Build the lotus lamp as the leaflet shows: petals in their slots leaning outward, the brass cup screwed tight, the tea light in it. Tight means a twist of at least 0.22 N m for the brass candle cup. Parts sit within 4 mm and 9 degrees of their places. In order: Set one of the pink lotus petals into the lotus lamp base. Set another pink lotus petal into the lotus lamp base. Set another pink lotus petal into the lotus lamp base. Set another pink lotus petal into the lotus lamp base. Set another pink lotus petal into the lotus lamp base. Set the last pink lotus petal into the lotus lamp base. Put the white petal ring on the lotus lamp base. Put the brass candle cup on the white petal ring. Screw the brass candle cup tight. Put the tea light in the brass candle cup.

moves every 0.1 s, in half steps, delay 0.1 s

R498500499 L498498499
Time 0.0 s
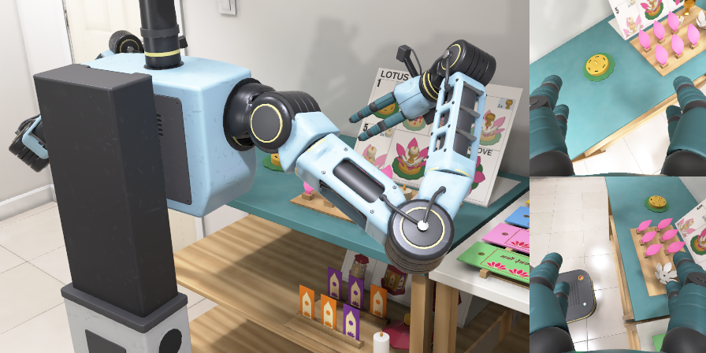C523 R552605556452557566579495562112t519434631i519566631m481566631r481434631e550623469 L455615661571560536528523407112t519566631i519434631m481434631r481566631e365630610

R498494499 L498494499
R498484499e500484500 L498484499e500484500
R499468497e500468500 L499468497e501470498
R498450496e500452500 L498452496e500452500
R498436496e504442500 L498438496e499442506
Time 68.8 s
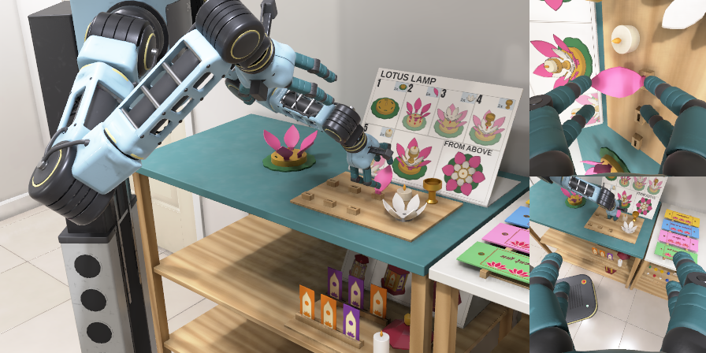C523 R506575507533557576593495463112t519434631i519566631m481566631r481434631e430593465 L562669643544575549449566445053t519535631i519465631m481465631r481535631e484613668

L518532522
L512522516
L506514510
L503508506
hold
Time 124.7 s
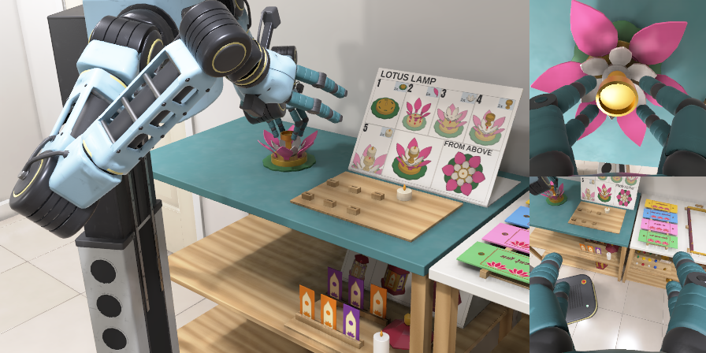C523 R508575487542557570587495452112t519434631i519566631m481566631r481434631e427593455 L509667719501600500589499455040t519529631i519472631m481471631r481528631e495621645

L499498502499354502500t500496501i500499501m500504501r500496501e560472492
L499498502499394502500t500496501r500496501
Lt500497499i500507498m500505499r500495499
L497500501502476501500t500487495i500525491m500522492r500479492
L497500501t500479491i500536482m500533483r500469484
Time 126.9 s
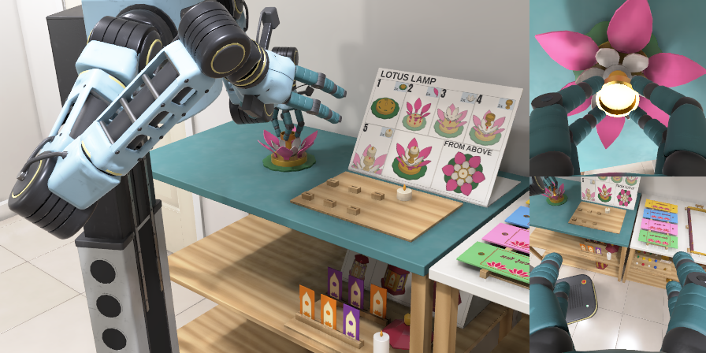C523 R508575487542557571587495452112t519434631i519566631m481566631r481434631e427593455 L508668719500600501540501408026t519521629i519478630m481480630r481520630e486623647

L499506502498644499500
L501506503498644499500
L501506503498644499500
L502506501497646501500
L502506501499646502500
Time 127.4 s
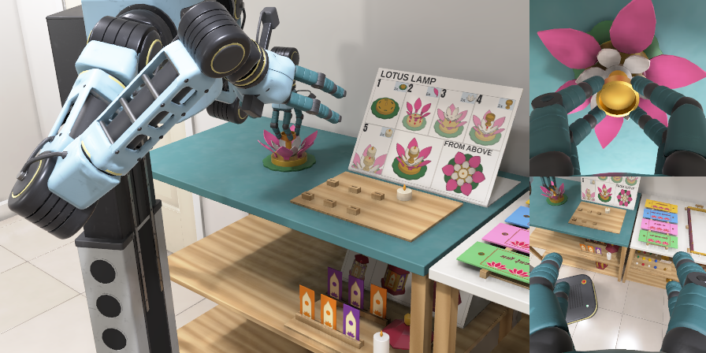C523 R508575487542557571587495452112t519434631i519566631m481566631r481434631e427593455 L508668719500600500444501417026t519521629i519479630m481480630r481520630e472622653

L502506501499644502500
L502506501498644499500
L502506501498644499500
L502506501498644499500
L503506499500644500500
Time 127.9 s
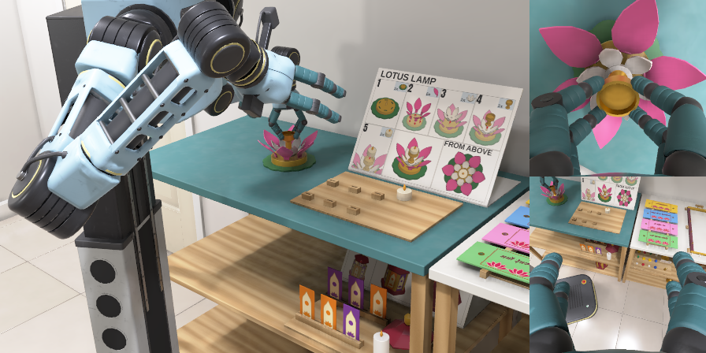C523 R508575487542557571587495452112t519434631i519566631m481566631r481434631e427593455 L509668719500600500400500503026t519521629i519479630m481480630r481520630e461618661

L503506499499644502500
L503506499499644502500e467464534
L501506498500644500500
L501504498500636500500t499484494i501528487m501526488r501474488
L501502498500600500500t500495498i500510497m500509497r500491497
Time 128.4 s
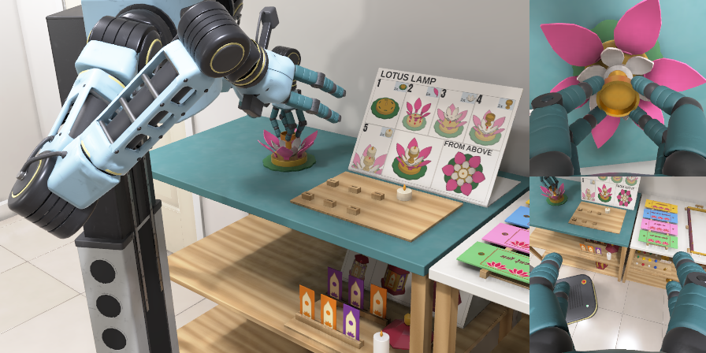C523 R508575487542557571587495452112t519434631i519566631m481566631r481434631e427593455 L509668719500600500449500586026t519521629i519479630m481480630r481520630e453610668

L500498500t500501500i500499500m500499500r500501500
L500498500500524500500t500503500i500497500m500497500r500503500
Lt500504500i500495500m500495500r500504500
Lt499507501i500493501m500491501r500508501
Lt499508502i500492501m500490501r500508501
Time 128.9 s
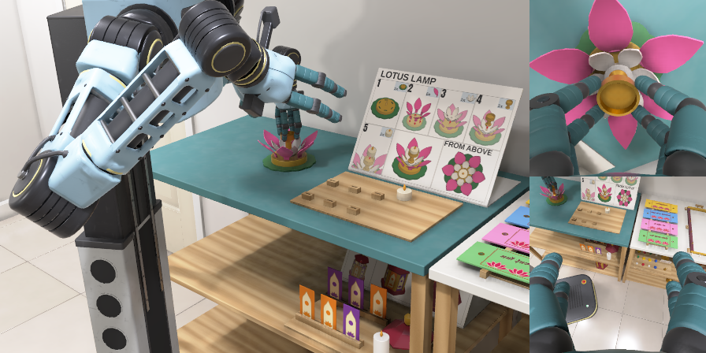C523 R508575487542557571587495452112t519434631i519566631m481566631r481434631e427593455 L509668719500600500480500598035t520526629i519474630m481476630r481525630e450607671

Lt499505502i500495501m500494501r500505501
Lt500501500i500498500
Lt500499500
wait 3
L497500501500484500500
L496498500500462500500
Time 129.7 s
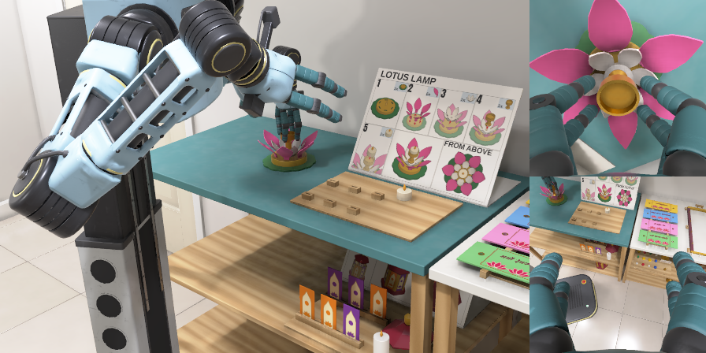C523 R508575487542557571587495452112t519434631i519566631m481566631r481434631e427593455 L509668719500600500480500598046t519531631i519469631m481469631r481531631e450606671

L497498501500422500500
L498498499500386500500
L498500499500362500500e535542462
L500500500500352500500
L498500499500348500500
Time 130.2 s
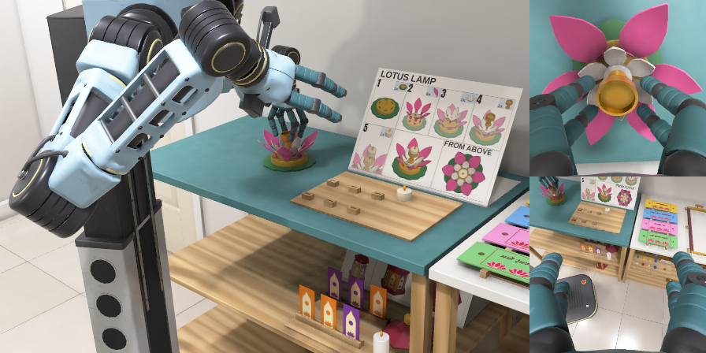C523 R508575487542557570587495452112t519434631i519566631m481566631r481434631e427593455 L508667719500600500424500565046t519531631i519469631m481469631r481531631e453611667

L499500497500346500500
L498500499500344500500
L498500499500344500500
L500500500500346500500
L500502500500346500500
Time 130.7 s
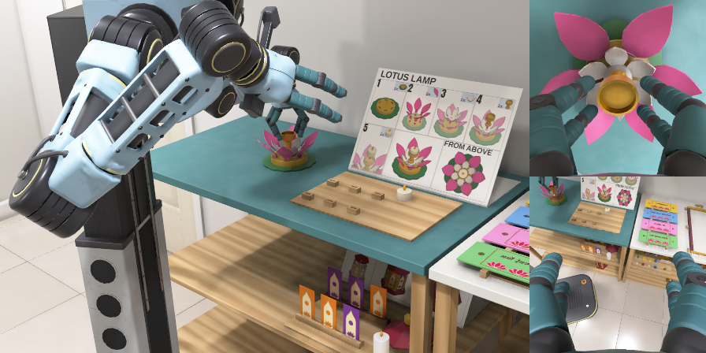C523 R508575487542557570587495452112t519434631i519566631m481566631r481434631e427593455 L508667719501600500407500463046t519531631i519469631m481469631r481531631e462619659

L500502500500346500500
L498500499499346502500
L498500499499346502500
L498500499500346500500
L498500499500344500500
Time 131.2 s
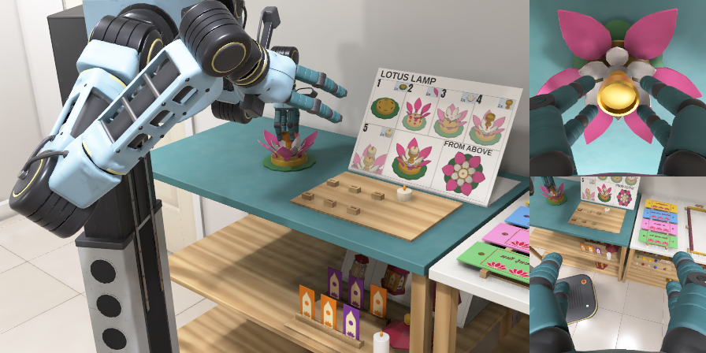C523 R508575487542557570587495452112t519434631i519566631m481566631r481434631e427593455 L508667719501600500490500401046t519531631i519469631m481469631r481531631e475623652

L498500499502344501500
L498500499499346502500
L500500500499346502500i500501500r500499500
L500500500499346502500t500494499i500509499m500508499r500491499
L500500500501346503500t500497500i500503500m500503500r500497500
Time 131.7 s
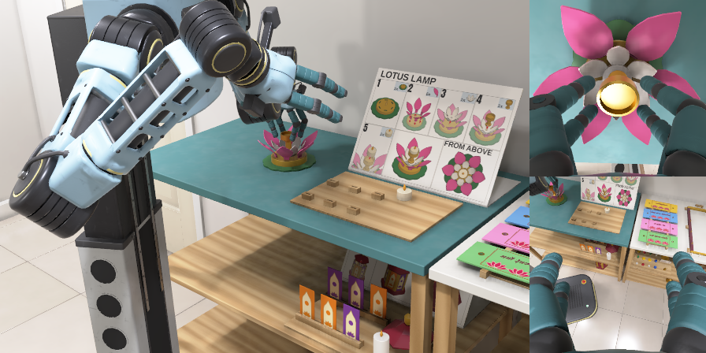C523 R508575487542557570587495452112t519434631i519566631m481566631r481434631e427593455 L508667719501600500584499445045t519531631i519469631m481469631r481530631e490622646

L500498500501346503500t500492499i500511498m500512498r500489498
L497498501501354503500t500496500i500504500m500504500r500495500
L497498501501394503500t500496500i500504500m500504500
L497498501502440501500t500497499i500505499m500505499r500495499
Lt500487496i500521493m500521493r500479493
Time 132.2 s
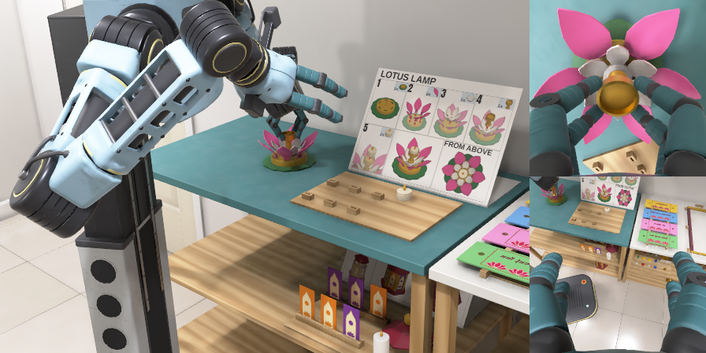C523 R508575487542557570587495452112t519434631i519566631m481566631r481434631e427593455 L509667719500600500593500536031t519524631i519476631m481477631r481523631e504617643

Lt500478491i500533484m500533484r500466483
Lt500475489i500536481m500535481r500463480
Lt499476490m500534482
hold
Lt499478491
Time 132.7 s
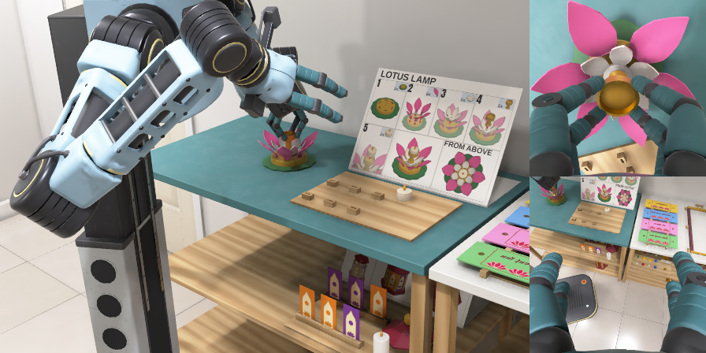C523 R508575487542557570587495452112t519434631i519566631m481566631r481434631e427593455 L509668719500600500591500542026t520521629i519479630m481480630r481520630e506616643

hold
L497498501500500500500
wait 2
L497504501500514500500
L498508499500534500500
L498508499500570500500
L497508501500604500500
L497508501500628500500
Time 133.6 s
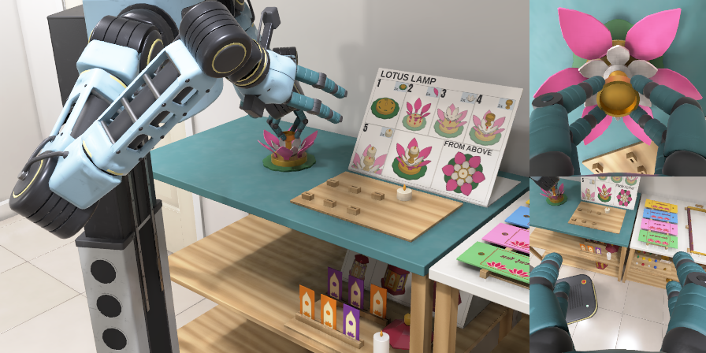C523 R508575487542557571587495452112t519434631i519566631m481566631r481434631e427593455 L509668719500600501596500527025t520520629i519479630m481480630r481520630e504617643

L497508501500640500500
L497508501500642500500e429524512
L497508501498644499500e426520517
L497508501498644499500
L497508501498644499500
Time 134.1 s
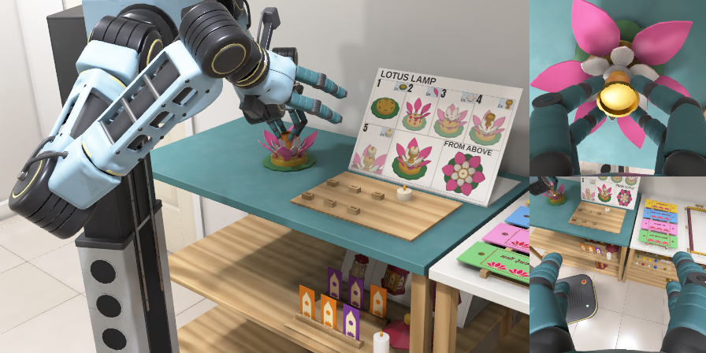C523 R508575487542557571587495452112t519434631i519566631m481566631r481434631e427593455 L508668719500600501579501439025t520520629i519479630m481480630r481520630e492622645

L499508502500644500500
L499508502500644500500
L499508502500644500500
L499508502497644501500
L499508502497644501500t498479491i501535481m501533482r501465480
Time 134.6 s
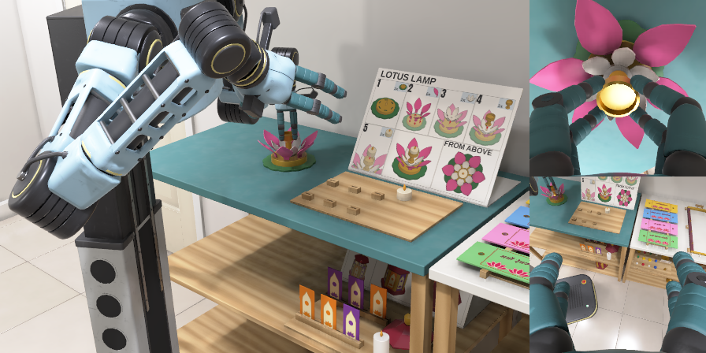C523 R508575487542557571587495452112t519434631i519566631m481566631r481434631e427593455 L508668719500600501491501400025t520520629i519479630m481480630r481520630e478623650

L499508502497644501500i501535481m501533482r501465480
L500508500498644499500i501535481m501533482r501465480
L500508500498644499500i501535481m501533482r501465480
L500508500498644499500i501535481m501533482r501465480
L500508500500644500500i502535481m502533482r501465480
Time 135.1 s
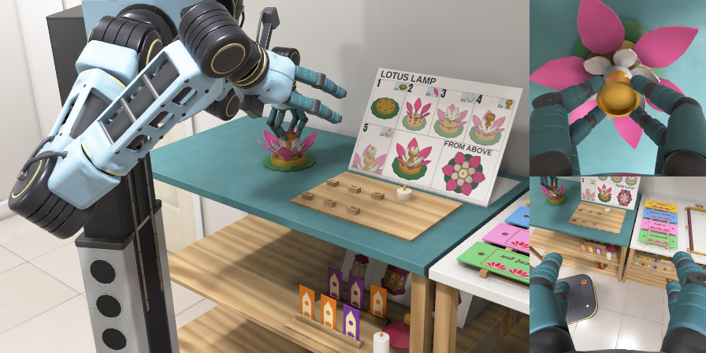C523 R508575487542557571587495452112t519434631i519566631m481566631r481434631e427593455 L508668719500600500411500454025t520520629i519479630m481480630r481520630e465620657

L500508500499644502500t498480492i502535481m502533482r502465480
L500508500499644502500i502535481m502533482r502465480
L500508500497644501500i502535481m502533482r502465480
L500508500497644501500i502535481m502533482r502465480
L500508500498644499500i502535481m502533482r502465480e468464532
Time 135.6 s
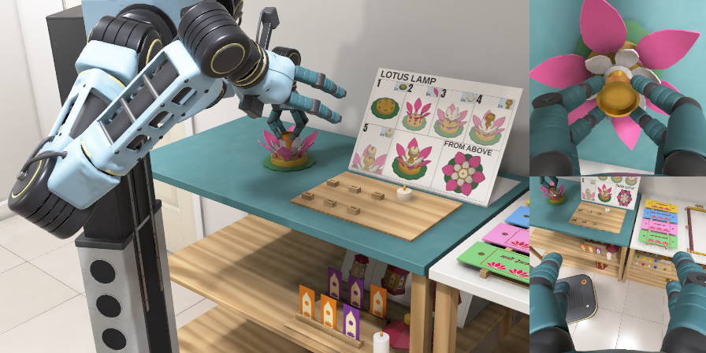C523 R508575487542557571587495452112t519434631i519566631m481566631r481434631e427593455 L509668719500600500414500551025t520520629i519479630m481480630r481520630e455613665

L500506500500636500500t499484494i501528487m501526488r501472487e473466528
L500504500500600500500t499495499i501510497m501509497r501490497
L500500500t500501500i500499500m500499500r500501500
Lt500503500i500497500m500497500r500503500
L500500500t500504500i500496500m500496500r500504500
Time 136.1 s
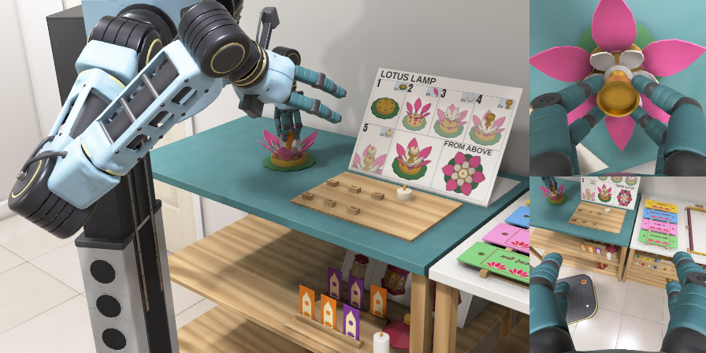C523 R508575487542557571587495452112t519434631i519566631m481566631r481434631e427593455 L509668719500600500477500597028t520522630i519478630m481478630r481522630e450607671

Lt499508500i500493500m500492500r500509500
L498500499500502500500t498509501i500492500m500491501r500509500
Lt499505501i500494501m500494501r500505501
Li500498501m500498501
L498498499500492500500
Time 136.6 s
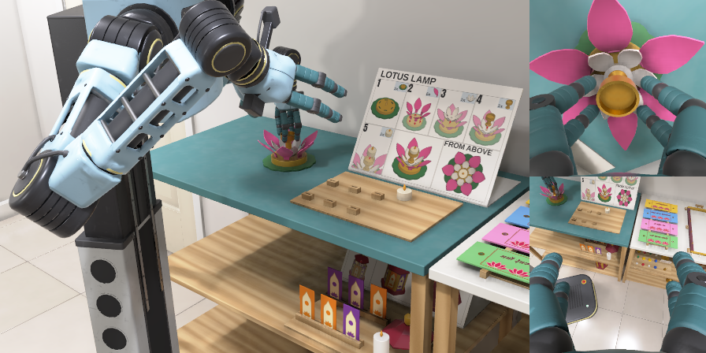C523 R508575487542557570587495452112t519434631i519566631m481566631r481434631e427593455 L509668719500600500480500598046t519532631i519469631m481469631r481531631e450607671

L498496499500476500500
L497496501500446500500
L499498502500410500500
L500498500500382500500
L498500499500366500500
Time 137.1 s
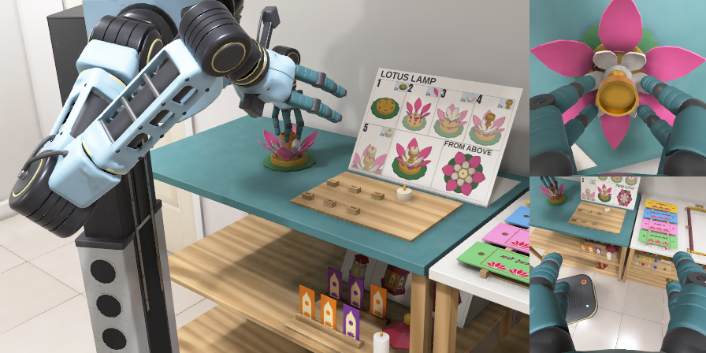C523 R508575487542557570587495452112t519434631i519566631m481566631r481434631e427593455 L508667719500600500457500590046t519531631i519469631m481469631r481531631e451608669

L500500500500360500500
L498500499500360500500e543540460
L498500499500360500500
L498500499500358500500
L500502500500358500500
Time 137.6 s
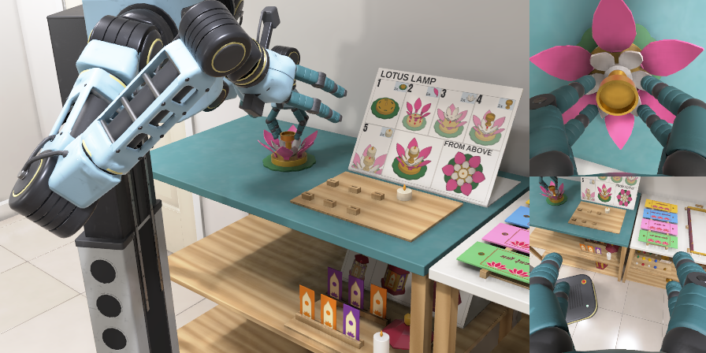C523 R508575487542557570587495452112t519434631i519566631m481566631r481434631e427593455 L508667719500600500401500516046t519531631i519469631m481469631r481531631e458616662

L500500500500358500500
L498500499500358500500
L498500499500358500500
L498500499499358502500
L498500499499360502500
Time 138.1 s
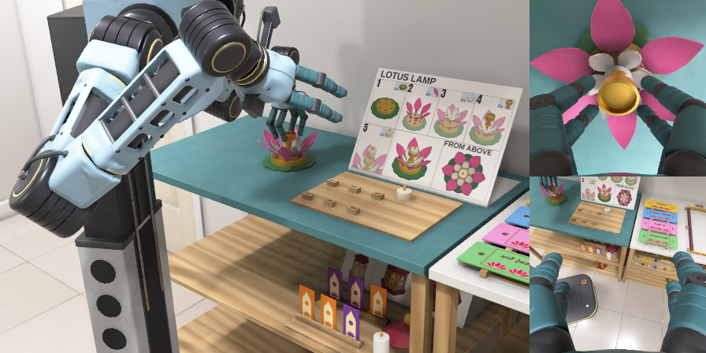C523 R508575487542557570587495452112t519434631i519566631m481566631r481434631e427593455 L508667720501600500434500425046t519531631i519469631m481469631r481531631e469621655

L499502497500360500500t500498500i500504499m500504499r500496499
L501500498500360500500t500491499i500515497m500515497r500484497
L500500500502358501500t500497500i500506499m500505499r500494499
L498500499499358502500t500489498i500516496m500516496r500484496
L498500499499382502500t500485495i500522492m500522492r500477491
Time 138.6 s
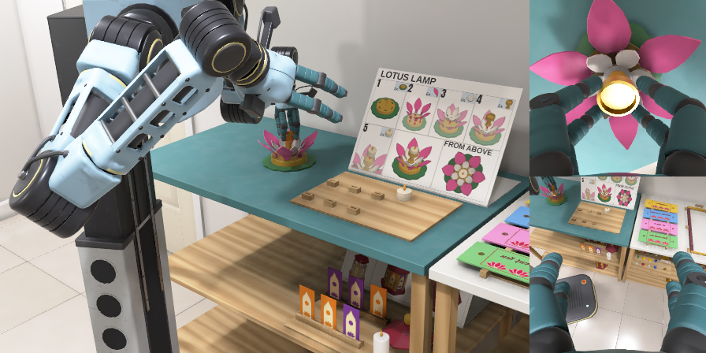C523 R508575487542557570587495452112t519434631i519566631m481566631r481434631e427593455 L508667719501600500527500404032t519526630i519477630m481477630r481523630e482623649

L500500500499426502500t500477491i500533484m500533484r500466483
L500500500502464501500i500534482m500533483r500465482
Lt499480492
hold
L500498500500500500500
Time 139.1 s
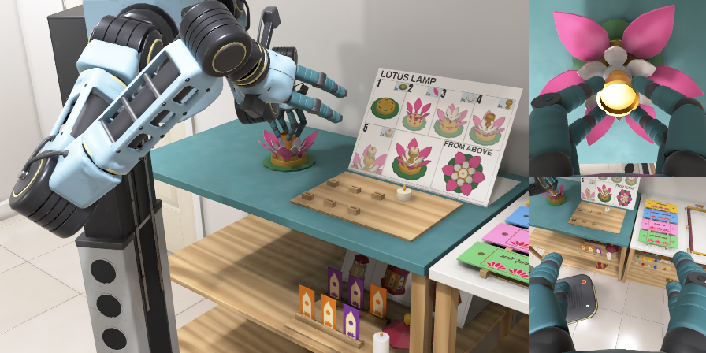C523 R508575487542557571587495452112t519434631i519566631m481566631r481434631e427593455 L508668719500600500572500430026t520522629i519479630m481480629r481521630e489622646

hold
hold
hold
L500504500500514500500
L497508501500534500500
L497508501500568500500
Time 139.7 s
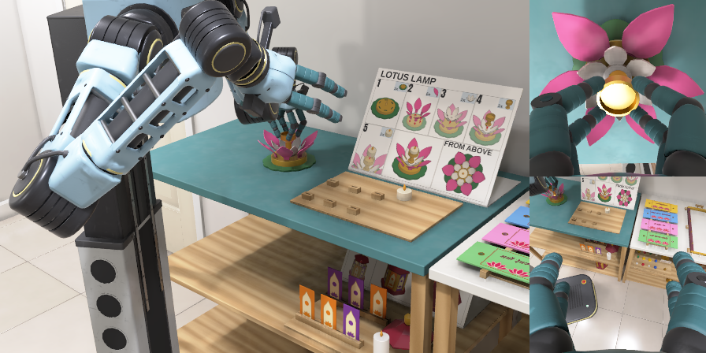C523 R508575487542557571587495452112t519434631i519566631m481566631r481434631e427593455 L508668719500600500569500428026t519522629i519479630m481480629r481521630e489622646

L499508502500600500500
L499508502500622500500
L499508502498632499500
L499508502498636499500
L499508502498636499500
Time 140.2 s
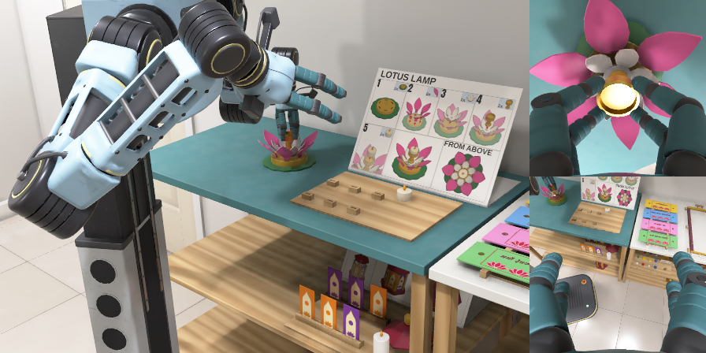C523 R508575487542557571587495452112t519434631i519566631m481566631r481434631e427593455 L508668719500600501504501400026t519521629i519479630m481480629r481521630e480623649

L499508502500638500500
L499508502500638500500
L500508500499638502500
L500508500497634501500
L500508500497622501500
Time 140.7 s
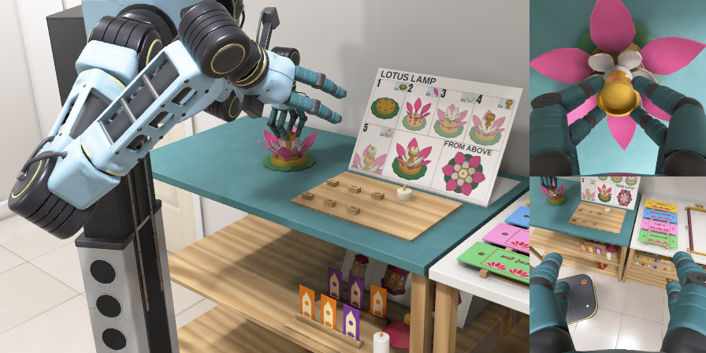C523 R508575487542557571587495452112t519434631i519566631m481566631r481434631e427593455 L509668719500600501420500440026t519521629i519479630m481480629r481521630e468621656

L500508500498608499500
L500508500500598500500
L500508500500592500500
L500508500499590502500
L500508500499590502500
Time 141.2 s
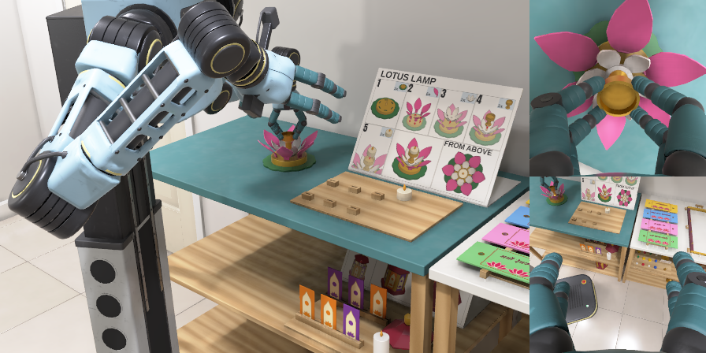C523 R508575487542557571587495452112t519434631i519566631m481566631r481434631e427593455 L509668719500600501400500508026t519521629i519479630m481480629r481521630e459617661

L500508500497590501500
L500508500498590499500
L500508500498590499500e480480519
L500508500500590500500e480480519
L500508500500592500500e482480520
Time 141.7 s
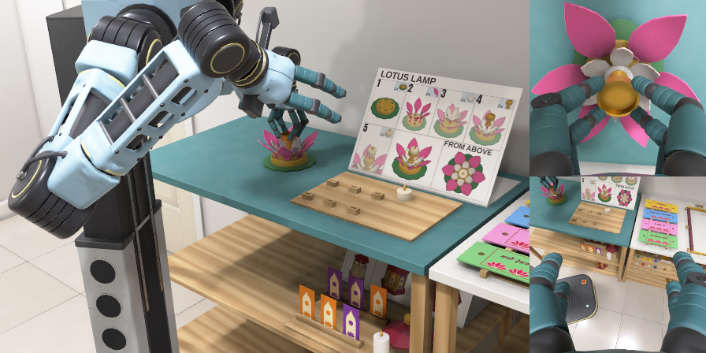C523 R508575487542557571587495452112t519434631i519566631m481566631r481434631e427593455 L509668719500600500424500565026t519521629i519479630m481480629r481521630e454612666

L498508499499588502500
L497506501499564502500
hold
L499502502500486500500t497481493i501534482m501528485r501466482
hold
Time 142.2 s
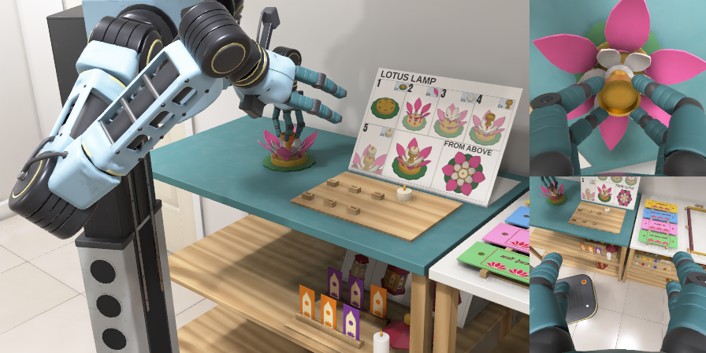C523 R508575487542557571587495452112t519434631i519566631m481566631r481434631e427593455 L509668719499600500458500591026t521521629i519479630m481483629r481521630e452608670

hold
L499502502
hold
L499504502501504498500
L499508502501516498500
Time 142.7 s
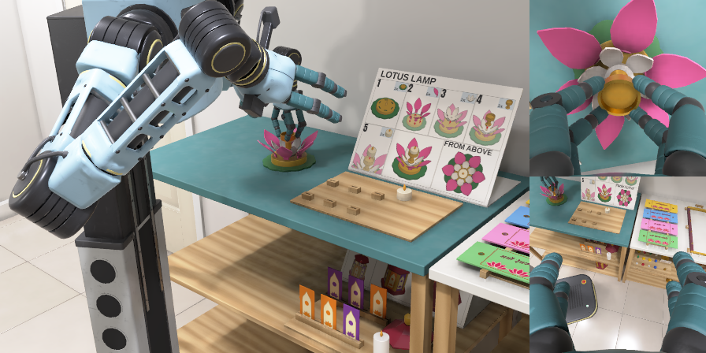C523 R508575487542557571587495452112t519434631i519566631m481566631r481434631e427593455 L509668719499600500449500586027t520522629i519479630m481482629r481520630e452609669

L499512502501528498500i501533482m501529484r501467482
L498512503500536500500i501534482m501529484r501467482
L498512503500534500500i501534482m501528485r501467483
Li501535481m501528485r501467482
Li501535481m501528485r501467482
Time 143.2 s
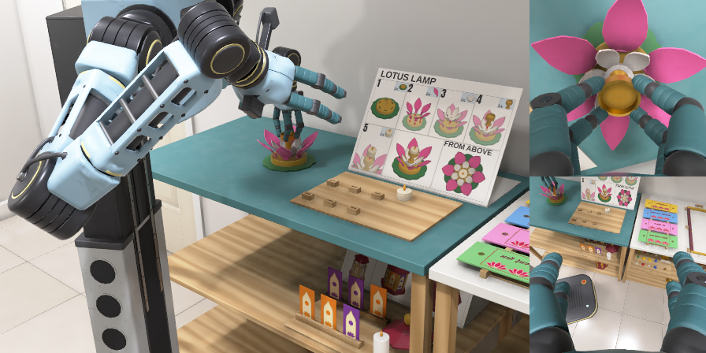C523 R508575487542557571587495452112t519434631i519566631m481566631r481434631e427593455 L509668719500600500464500593026t520522629i519479630m481483629r481520630e451608670

Li501535481m501528485r501467482
Li501534481m501528485r501467482
Li501534482m501528485r501467482
Lt499485495i501528487m501523489r501473487
L499508502t499494498i501511496m501509496r501489496
L499506502t500501500i500499500m500499500r500501500
L498504503t499503500i500497500m500497500r500503500
L498502503t499505500i500496500m500495500r500504500
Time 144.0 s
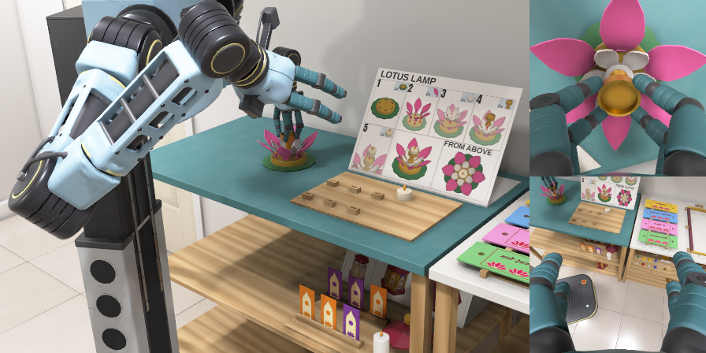C523 R508575487542557571587495452112t519434631i519566631m481566631r481434631e427593455 L509668719500600500467500594030t521523629i519477630m481481629r481522630e451608671

L499498502
L499494502
L500480500t500499500
L501466498t500499500
L514454483502502497500
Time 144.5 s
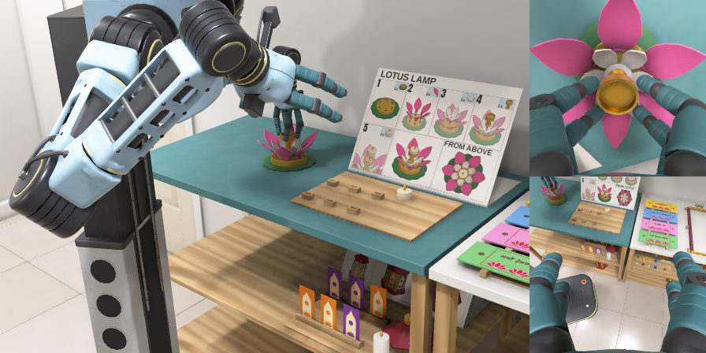C523 R508575487542557570587495452112t519434631i519566631m481566631r481434631e427593455 L509667720500600500468500595037t520526629i519473630m481477629r481526630e450607671

L530452464504502493500t498499502i500502501m500498502r500499501
L553462440509502489500t498497501i500506500m500504501r500494500
L570476418511502485500t499499501i500501501m500498502r500499501
L586492402513504482500t500494499i500509499m500508499r500491498e504532461
L596500391515504478500t500501501i500498501m500497501r500502501
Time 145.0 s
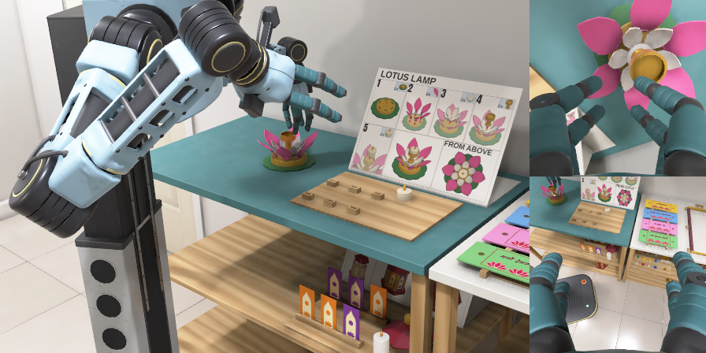C523 R508575487542557570587495452112t519434631i519566631m481566631r481434631e427593455 L518659710506600506470496595032t519524630i519476630m481477630r481523631e449608669

L602506385514504480500i500498501
L604510382513504482500t500503501r500505501
L606512383508504486500
L606512383e567532479
L605510385499504497500e585532480
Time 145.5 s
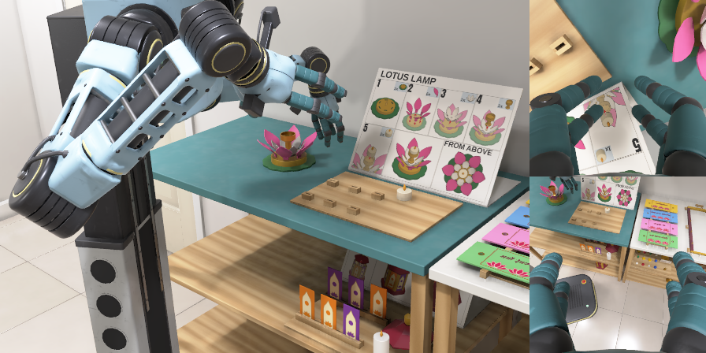C523 R508575487542557570587495452112t519434631i519566631m481566631r481434631e427593455 L539661686518597515471491595033t519525631i519476631m481475631r481525631e454615662

L606510386496504502500
L606510386492504509500
L606510387489504515500
L606512387486504517500
L604516391485504519500
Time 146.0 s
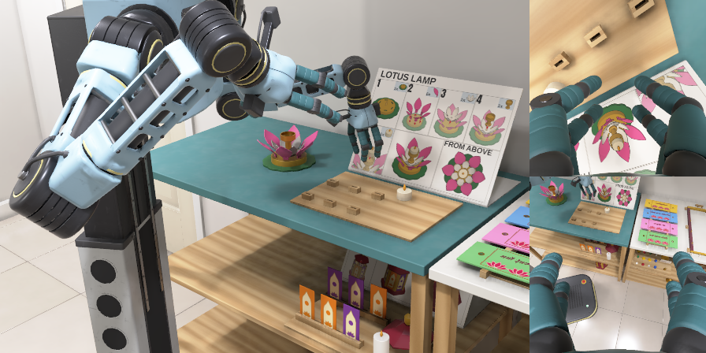C523 R508575487542557570587495452112t519434631i519566631m481566631r481434631e427593455 L560664662513599511474493596033t519525631i519475631m481475631r481525631e475620658

L597522399485504519500e628490442
L583528411486504517500
L560532435489504512500
L538532457492502507500
L517524478
